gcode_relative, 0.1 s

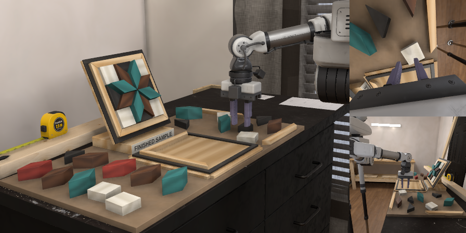R 581 -146 77, 0 0 -100, -100 2 0, 33. Base. Camera -95 1076 460, 58 -77 -25, -80 -59 -4

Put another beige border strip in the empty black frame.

G91 G1 X-15.2 Y-17.8 Z1.3
